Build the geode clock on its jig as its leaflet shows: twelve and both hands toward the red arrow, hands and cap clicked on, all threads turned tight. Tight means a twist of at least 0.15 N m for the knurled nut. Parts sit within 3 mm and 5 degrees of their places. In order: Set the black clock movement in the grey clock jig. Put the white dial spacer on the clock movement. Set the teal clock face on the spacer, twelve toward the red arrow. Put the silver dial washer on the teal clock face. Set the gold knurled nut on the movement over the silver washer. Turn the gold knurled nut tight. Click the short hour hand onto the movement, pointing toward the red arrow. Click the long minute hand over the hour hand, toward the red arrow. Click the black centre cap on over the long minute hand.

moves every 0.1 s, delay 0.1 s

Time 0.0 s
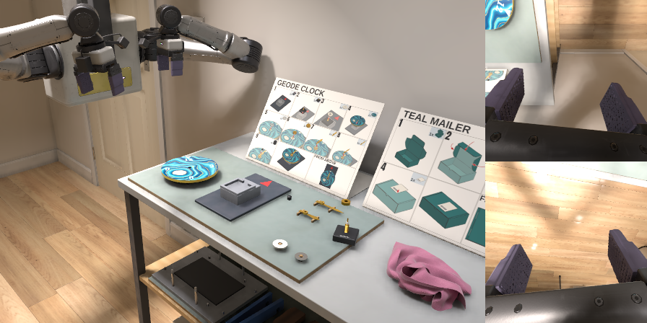C525 R410587540512599504590491457094e327563522 L439598636497600495445502584094e505590670

hold
R500499500 L500498500
R500495500e500495500 L500495500e500495500
R500489500e500488500 L500489500e500489500
R500483500e500482500 L500484500e500484500
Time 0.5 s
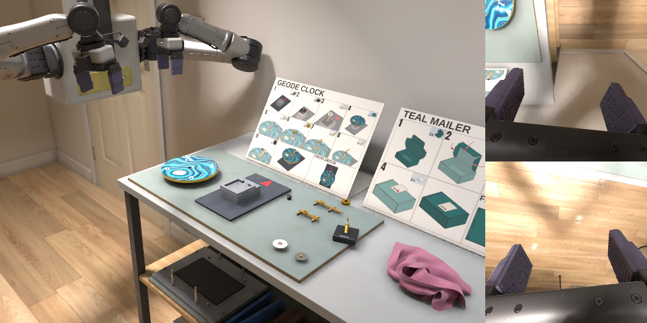C525 R410585540512599504590491457094e327561522 L439595637497600495445502584094e505588670

R500479500e500480500 L500479500e500479500
R500475500e501478500 L500475500e500475499
R500474500e501477500 L500474500e500475499
R500475500e500476500 L500475500e500476499
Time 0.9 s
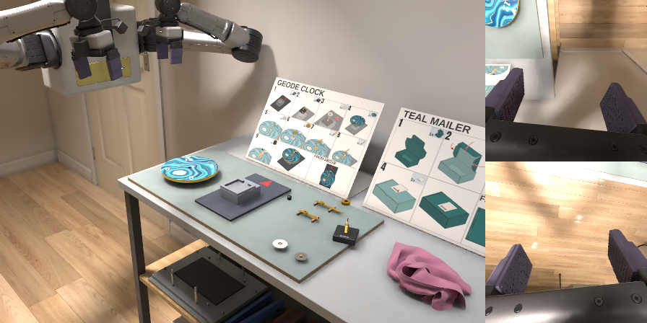C525 R410575540512599504590491457094e327552522 L439585637497600495445502584094e505578669

R500476500e500476500 L500476500e500476500
R500477500e500477500 L500477500e500477500
R500478500e500478500 L500478500e500478500
R500478500e500478500 L500478500e500478500
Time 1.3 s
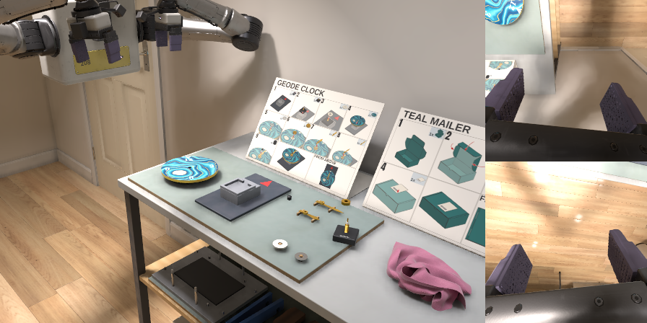C525 R410565540512599504590491457094e327542522 L439575637497600495445502584094e505568669

R500478500e500477500 L500478500e500478500
R500478500e500477500 L500478500e500478500
R500477500e500477500 L500477500e500477500
R500477500e500477500 L500478500e500477500
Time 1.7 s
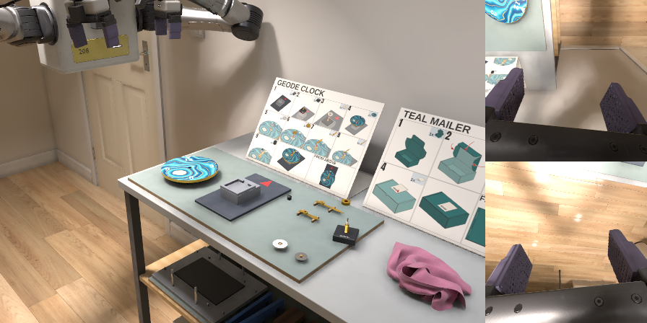C525 R410555540512599504590491457094e327532522 L439565637497600495445502584094e505558669

R500477500e500477500 L500477500e500477500
R500478500e500478500 L500478500e500478500
R500479500e500479500 L500478500e500478500
R500479500e500479500 L500479500e500479500
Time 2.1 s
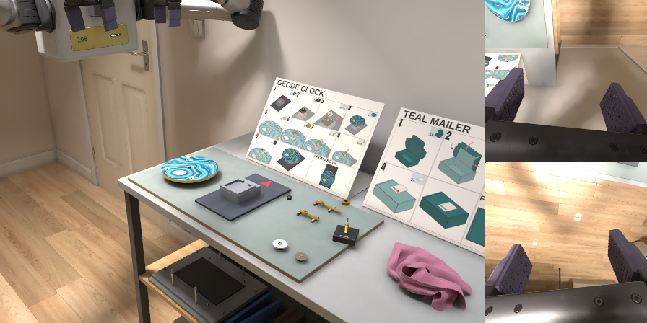C525 R410546540512599504590491457094e327523522 L439556637497600495445502584094e505549669

R500479500e500479500 L500479500e500479500
R500480500e500480500 L500481500e500481500
R500484500e500482500 L500485500e500484501
R500489500e499485499 L500489500e500488501
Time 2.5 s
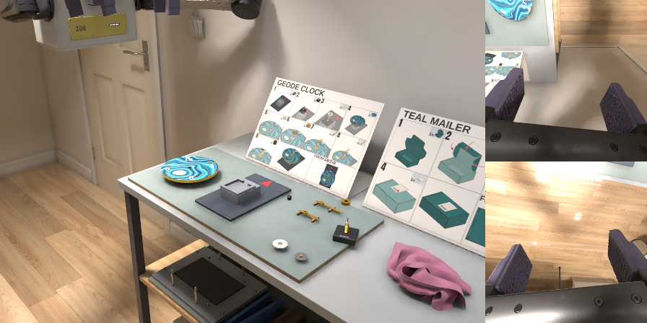C525 R410537540512599504590491457094e327514522 L439548637497600495445502584094e505541670

Le500494501
hold
hold
hold
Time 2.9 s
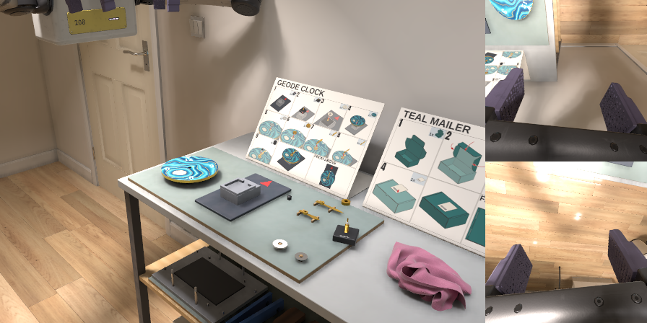C525 R410536540512599504590491457094e327512522 L439547637497600496445502584094e505539670

hold
hold
B503500500
B509500500
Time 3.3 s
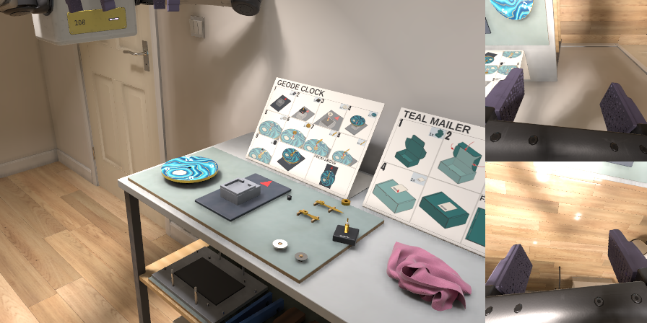C525 R410536540512599504590491457094e327512522 L439547636497600496445502584094e506539670

B518500500
B526500500
R501499499 B534500501
B541501501
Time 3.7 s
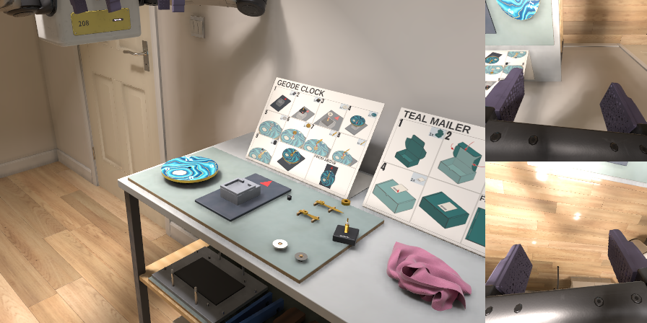C525 R417536532512599504590491457094e334512515 L446547629497600495445502584094e513539662

B548501501
B553500501
B559500501
B563500500
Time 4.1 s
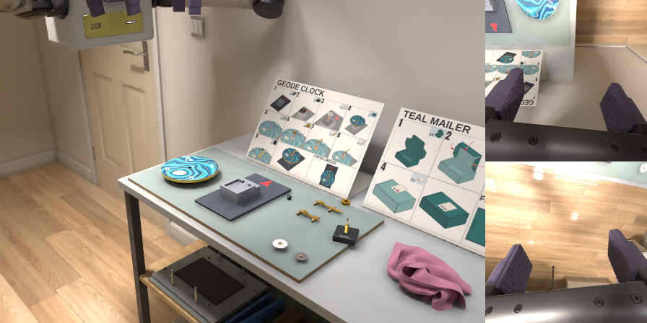C525 R433536516512599504590491457094e351512499 L462547613497600495445502583094e528539647

B567500501
B569501501
B571500501
B573500501
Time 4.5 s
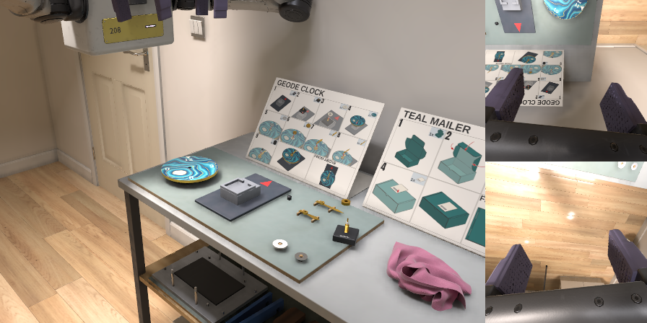C525 R454536496512599505590491457094e371512477 L483547593497600496445502583094e549539626

B573500501
B572500501
B570500501
B567500501
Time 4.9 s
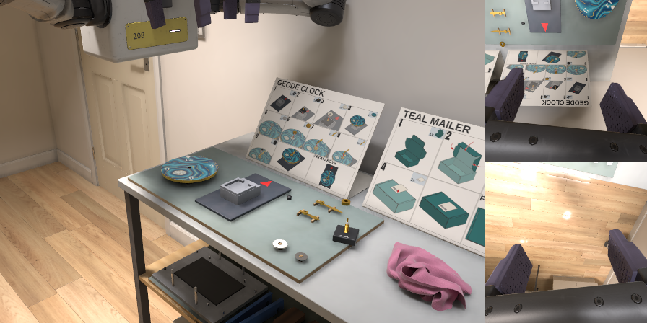C525 R476536473512599504590491458094e393512455 L504547571497600495444502583094e570539604

B563500501
B559500501
B555500501
B549500501
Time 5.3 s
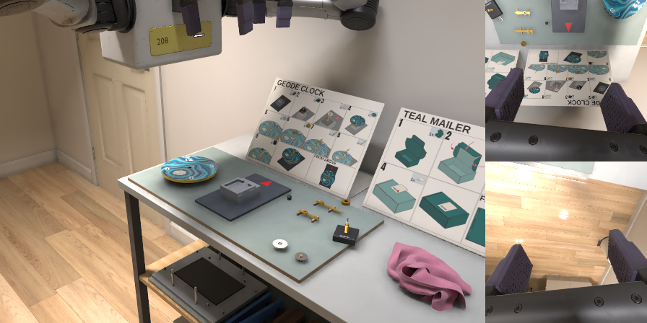C525 R494536455512599504590491458094e412512437 L523547552497600495444502583094e588539587

B542500500
B535500500
B528499500
B520499501
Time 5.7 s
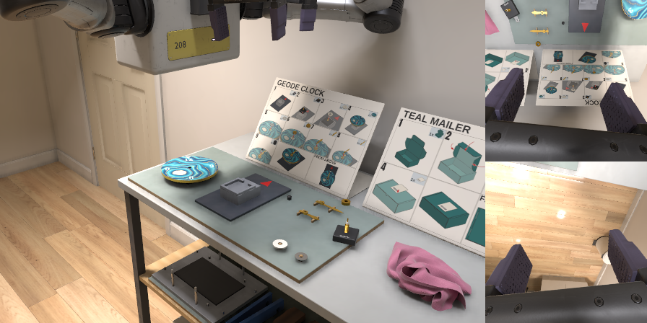C525 R505536444512599505590491458094e423512425 L534547541497600495444502583094e599539575

B512500500
hold
hold
hold
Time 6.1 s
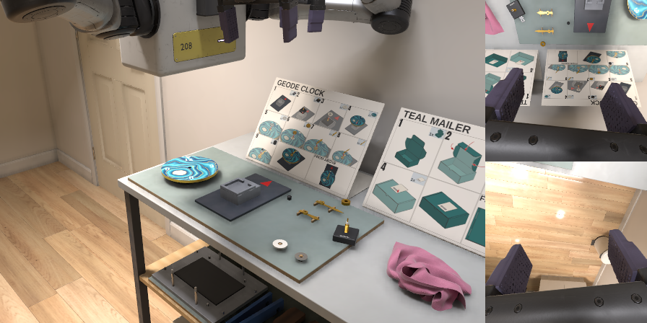C525 R507536442512599505590491458094e425512423 L535547539497600495444502583094e601539573

hold
hold
hold
R504507504501500500460
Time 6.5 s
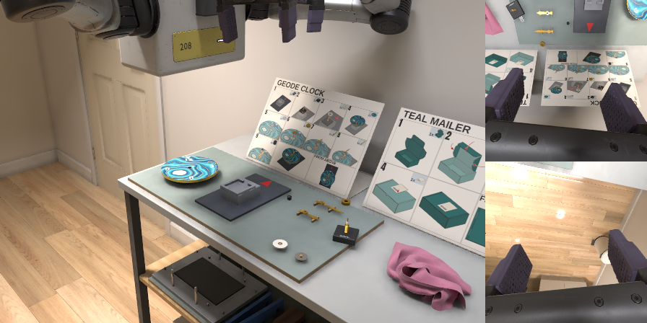C525 R507536442512599505590491458094e425512423 L535547539497600495444502583094e601539573

R509515508503499499460
R516526513505498498460
R522533518506498498500
R526539521506498498460
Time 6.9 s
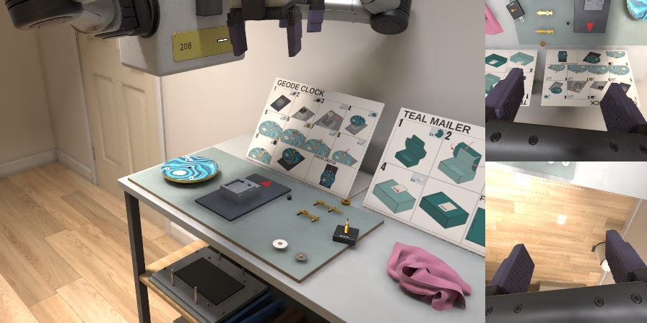C525 R513546447513598511591492459079e430517422 L535547539497600495444502583094e601539573

R527540522507498497460
R527540523508498497466
R528539524508498497500e525519501
R529538525507498497500e526521502
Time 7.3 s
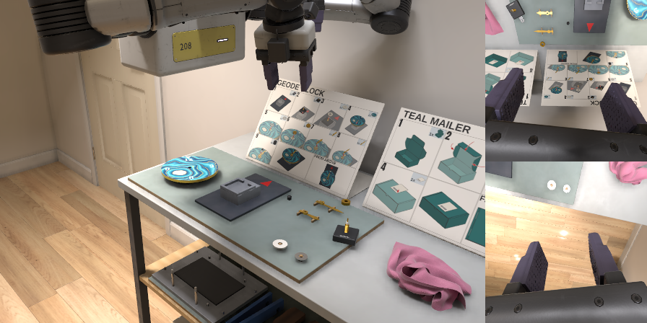C525 R525563457516596522592493461043e440526422 L535547539497600495444502583094e601539573

R530538524507498497500e529524504
R531538525508498497500e530525506
R530537525508498498500
R531535526507498498500
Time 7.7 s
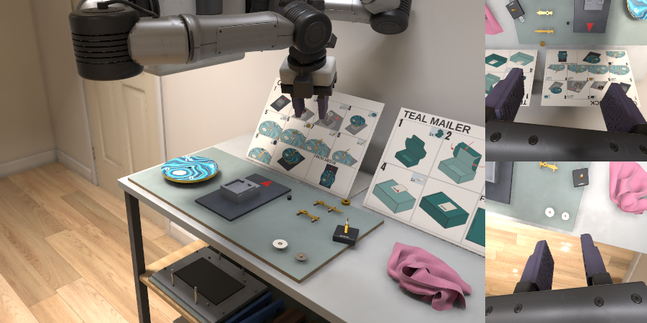C525 R538579467518593533593495463036e452537424 L535547539497600495444502583094e601539573

R532535526507498497500
R532535526508498497500
R531536525508498498500
R529537524507498498500
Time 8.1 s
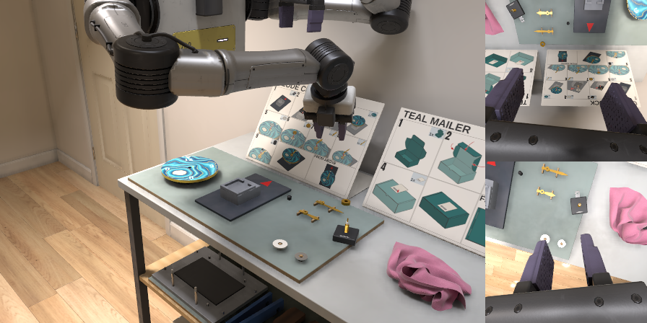C525 R551594479520588544594496466036e465549430 L535547539497600495444502583094e601539573

R527540523507498498500
R525543520508498498500
R523544518508498498500
R519546515507498498500
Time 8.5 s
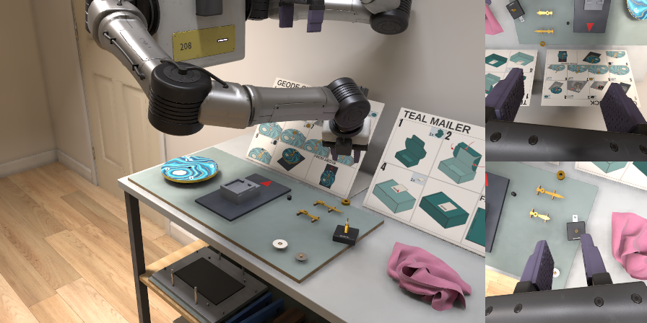C525 R562612488520581554595498469036e475563440 L535547539497600496444502583094e601539573

R516549513507498498500
R512551511508498498500
R509550509508498499500
R507548505507499499500
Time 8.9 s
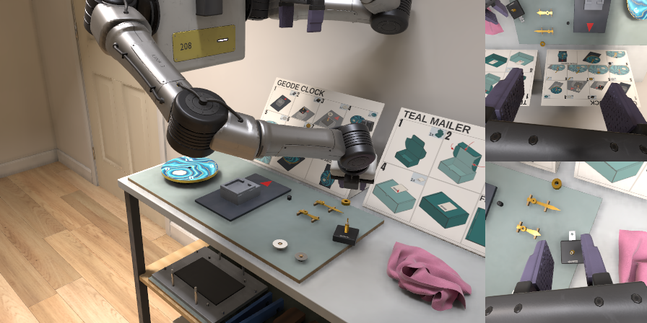C525 R567633493520574564596499472036e480578451 L535547539497600495444502583094e601539573

R505543503506499499500
R502533502504499499500
R501520501503499499500
R500510499
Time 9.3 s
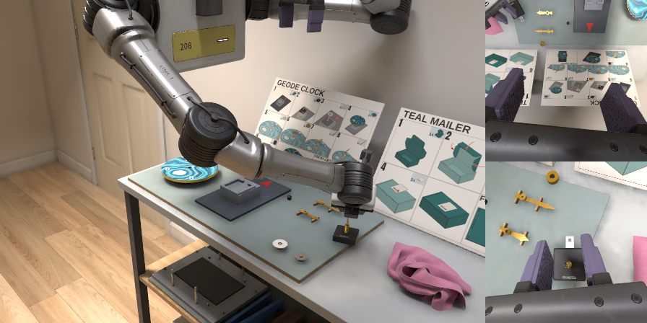C525 R569648494519569570596500473036e483586461 L535547539497600495444502583094e601539573

hold
hold
hold
R497504497500501500500
R493508495
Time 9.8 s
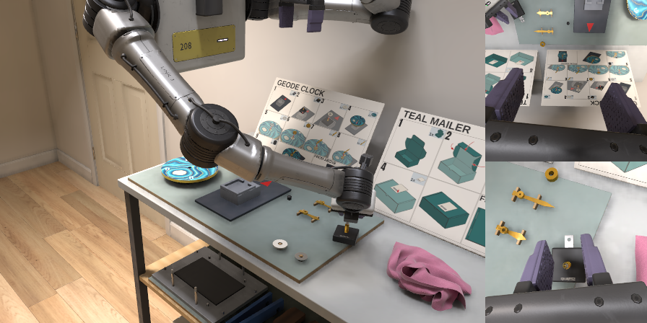C525 R569649494519569570596500473036e483587461 L535547539497600495444502583094e601539573

R494514496500501500500
R498517499
R501518501
R500515500
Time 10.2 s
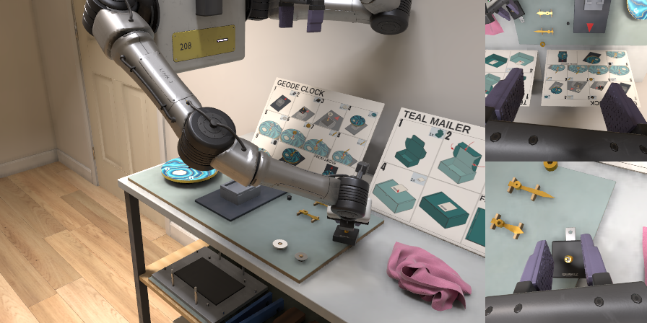C525 R567655493520569570596500472036e483590464 L535547539497600495444502583094e601539573

R500508500
hold
hold
R500500499499500500464
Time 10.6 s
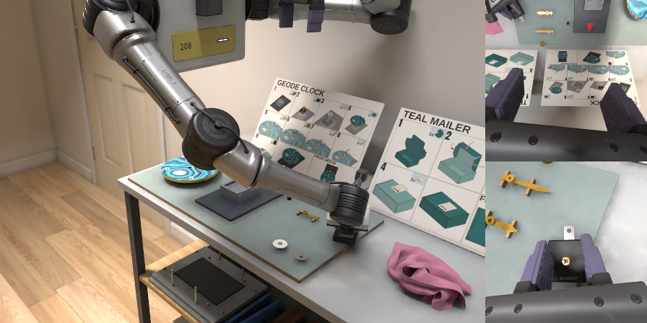C525 R567658493520569570596500472036e484590466 L535547539497600495444502583094e601539573

hold
R500500500
hold
hold
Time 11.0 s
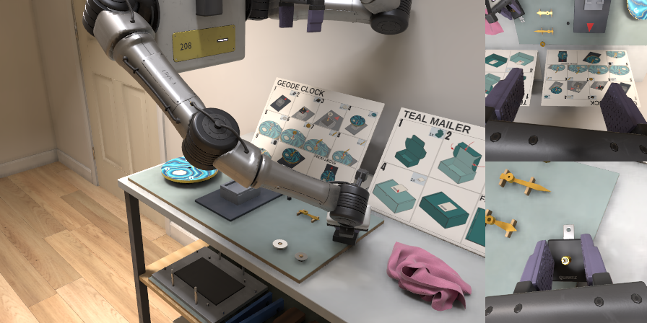C525 R567658493520569569596500472035e484590466 L535547539497600495444502583094e601539573

hold
hold
hold
hold
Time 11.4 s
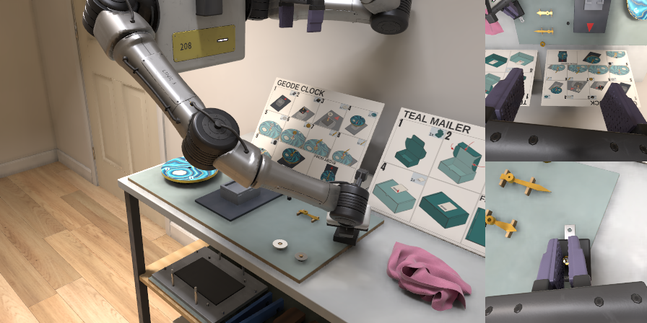C525 R567658493520569569596500472008e484590466 L535547539497600495444502583094e601539573

hold
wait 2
R499491500501501500500
R497482502500502500500
R491476505500503500500
